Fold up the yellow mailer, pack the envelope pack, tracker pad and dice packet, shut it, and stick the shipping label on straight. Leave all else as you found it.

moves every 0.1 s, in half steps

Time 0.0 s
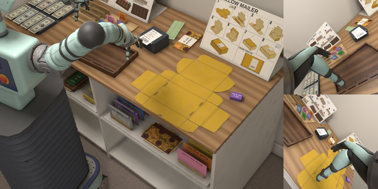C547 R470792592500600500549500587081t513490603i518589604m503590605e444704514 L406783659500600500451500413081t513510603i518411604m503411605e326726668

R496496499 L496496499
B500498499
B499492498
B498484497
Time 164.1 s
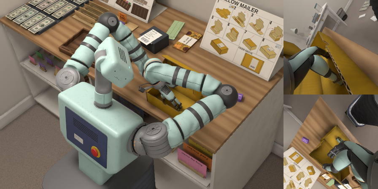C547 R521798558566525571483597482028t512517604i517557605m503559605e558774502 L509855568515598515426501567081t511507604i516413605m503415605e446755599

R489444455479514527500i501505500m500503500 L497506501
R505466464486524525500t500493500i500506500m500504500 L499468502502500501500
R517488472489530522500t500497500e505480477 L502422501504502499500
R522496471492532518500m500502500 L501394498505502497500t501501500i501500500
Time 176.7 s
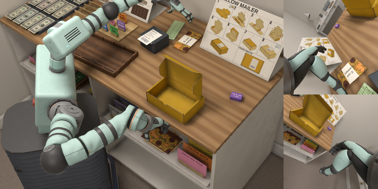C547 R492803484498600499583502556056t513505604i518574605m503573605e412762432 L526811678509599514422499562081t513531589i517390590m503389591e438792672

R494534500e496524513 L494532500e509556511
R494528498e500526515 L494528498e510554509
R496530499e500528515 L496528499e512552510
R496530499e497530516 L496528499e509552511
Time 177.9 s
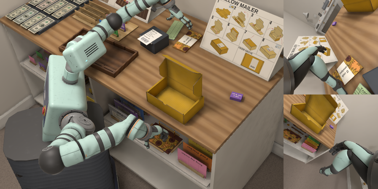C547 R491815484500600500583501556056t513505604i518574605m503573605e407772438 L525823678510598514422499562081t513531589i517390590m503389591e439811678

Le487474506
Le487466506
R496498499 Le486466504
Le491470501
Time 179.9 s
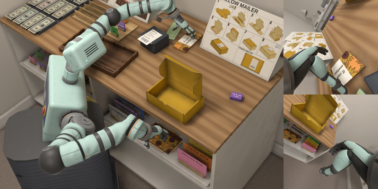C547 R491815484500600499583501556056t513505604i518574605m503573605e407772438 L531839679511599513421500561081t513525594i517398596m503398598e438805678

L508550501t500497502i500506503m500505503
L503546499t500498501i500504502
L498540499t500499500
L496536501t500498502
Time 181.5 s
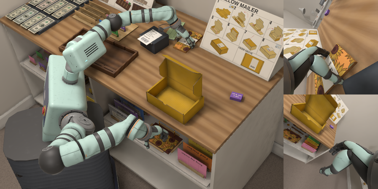C547 R491815484500600500583501556056t513505604i518574605m503573605e407772438 L533855679511598513421501561081t513506604i518412605m503413605e439812678

Lt501475502i499522502m500513500
Lt501475503i500523502
Li500521502m500511500
Lt501476503i500517502m500509500
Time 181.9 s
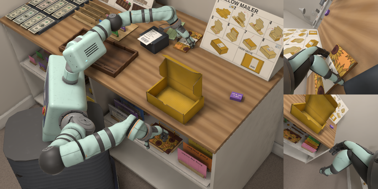C547 R491815484500600500583501556056t513505604i518574605m503573605e407772438 L533855678511598513421501561080t512508604i517416605m503415605e439812678

Lt501477503i500515502m500507500
L496496501t501478503i500514502
L496476501t501479503e505484497
L494450498
L490432493500498500500t500480503i500514502
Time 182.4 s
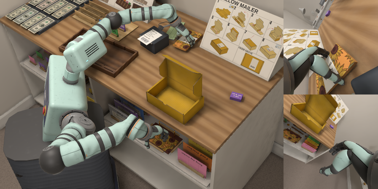C547 R491815485500600499583501556056t513505604i518574605m503573605e407772438 L533851679511598514421500562080t513508604i518415605m503415605e439809679

L485426487i500513502m500507501
L485424481t500481503
L485428481m500506501
L491456489
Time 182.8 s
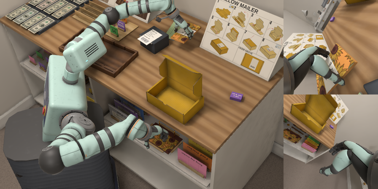C547 R491815484500600499583501556056t513505604i518574605m503573605e407772438 L530835675511598514421500561081t513508604i518415605m504415605e436802679

L495484494t500479503m500507500
hold
hold
L471494466502490501500
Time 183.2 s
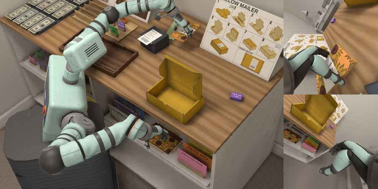C547 R491815484500600499583501556056t513505604i518574605m503573605e407772438 L530833674510599514421500561080t513508604i518415605m504415605e436801679

L443490427502478501500
L431488415500474500500
L429490414498476499500
L432492416497476501500
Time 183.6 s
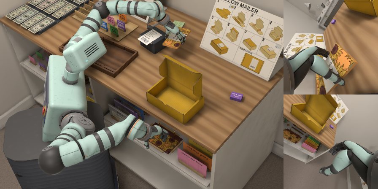C547 R491815484500600500583501556056t513505604i518574605m503573605e406772438 L516832657508598516411500545080t513508604i518415605m504415605e424796685

L435492414497476501500e481472500
L435492414499476502500e492476498
L432490416499474502500
L432492416499474502500
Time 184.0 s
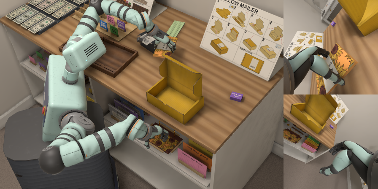C547 R491815484500600500583501556056t513505604i518574605m503573605e407771438 L502831638505598517404500527080t513508604i518415605m504415605e421790685

L432492416499474502500
L434490416500476500500
L435490414500476500500
L433490414499474502500
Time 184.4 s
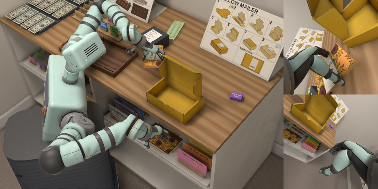C547 R491815484500600499583501556056t513505604i518574605m503573605e407771438 L490830622502598518401500510080t513508604i518415605m504415605e428785680

L435490414499474502500
L435490414499474502500
L439492414499474502500t501480503
L460492416502470501500
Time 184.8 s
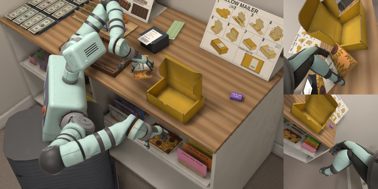C547 R491815484500600499583501556056t513505604i518574605m503573605e407771438 L475828600498599517401500488080t513508604i518415605m504415605e442772663

L484494419502464501500
L509496425500464500500
L529496436498464499500
L542498442498464499500
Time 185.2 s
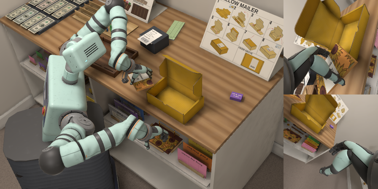C547 R491815484500600500583501556056t513505604i518574605m503573605e407771438 L477828583493598516408500460080t513508604i518415605m504415605e450761637

L549500444500464500500
L560500444500466500500
L569500442499468497500
L580502448499474497500
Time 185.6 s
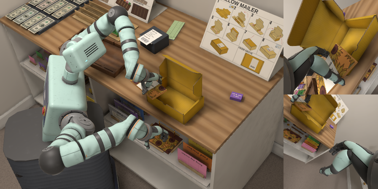C547 R491815484500600499583501556056t513505604i518574605m503573605e407771438 L490829570488598514423500437080t513508604i518415605m504415605e454761616

L590502453499480497500e532554426
L595504459499484497500
L589504465499488497500
L553500479499494497500
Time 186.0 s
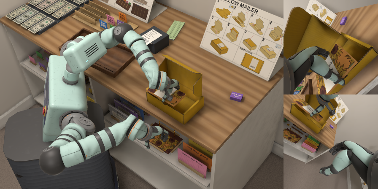C547 R491815484500600499583501556056t513505604i518574605m503573605e407772438 L509830561486598513431500427080t513508604i518415605m504415605e460773600

L514498496
hold
hold
hold
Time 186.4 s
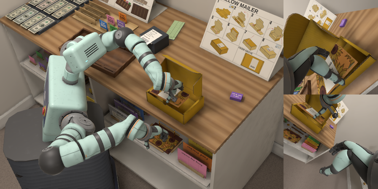C547 R491815484500600500583501556056t513505604i518574605m503573605e407772438 L513830560487598512433500426080t513508604i518415605m504415605e460774598

hold
hold
L497498503
hold
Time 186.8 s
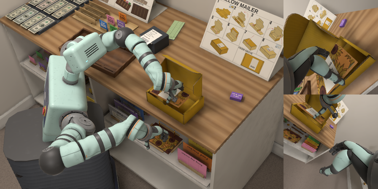C547 R491815484500600500583501556056t513505604i518574605m503573605e407772438 L513831560487598512432500426080t513508604i518415605m504415605e460774599

L497496503
hold
Lt499481503
L506506513
L523520534
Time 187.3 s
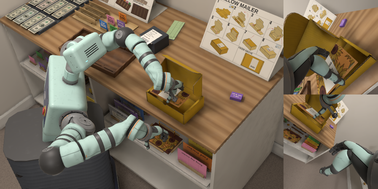C547 R491815484500600500583501556056t513505604i518574605m503573605e407772438 L514831561487598512432500426080t513509604i518415605m504415605e461775599

L525540540
L514560523
L502568507
L497566501
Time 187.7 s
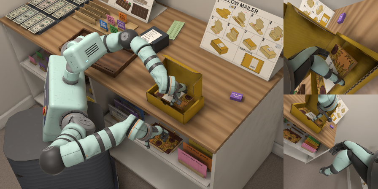C547 R491815484500600500583501556056t513505604i518574605m503573605e407772438 L518844566487598512432500426080t513509604i518416605m504415605e465782603

L496554501
L497538503
L497520503t500490502i500507501m500503500
L497506501t500499500i500501500m500500501
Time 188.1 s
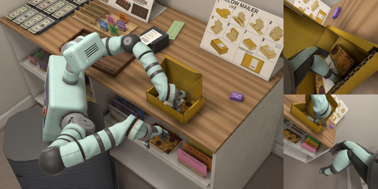C547 R491815484500600500583501556056t513505604i518574605m503573605e407772438 L518854566487598512432500426081t513509604i518416605m504415605e466787603

Lt500501500i500499500m500499500
Lt500501500i500498500m500498500
Lt500501500m500498500
Lt500501500i500499500m500497500
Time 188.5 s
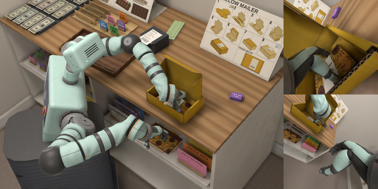C547 R491815484500600500583501556056t513505604i518574605m503573605e407772438 L518854566487598512432500426081t512512603i518413605m504413605e466788603

Lt500506497i500493497m500493498
Lt500504498
Lt500502499i500496498
hold
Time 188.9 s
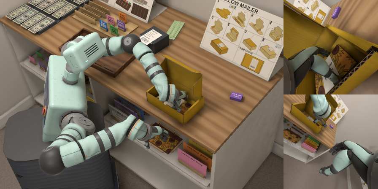C547 R491815484500600500583501556056t513505604i518574605m503573605e407772438 L518854566487598512432500426081t512516601i518407602m504406604e466788603

Lt501499500
hold
hold
hold
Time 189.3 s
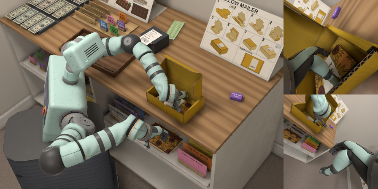C547 R491815484500600500583501556056t513505604i518574605m503573605e407772438 L518854566487598512432500426081t513515601i518407602m504406604e466788603

hold
hold
L497450501
L494406498
L483398488
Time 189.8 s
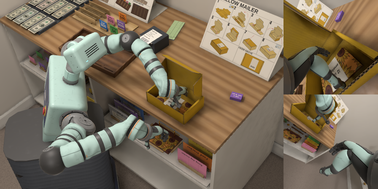C547 R491815484500600500583501556056t513505604i518574605m503573605e407772438 L517844566487598512432500426081t513515601i518407602m504406604e465782603

L470408482t500498501i500501501m500502500
L443434488500504500500t500497501i500502501
L417462503500508500500t500499501m500503501e480450531
L405480527499512502500t500496502i500503501m500501500
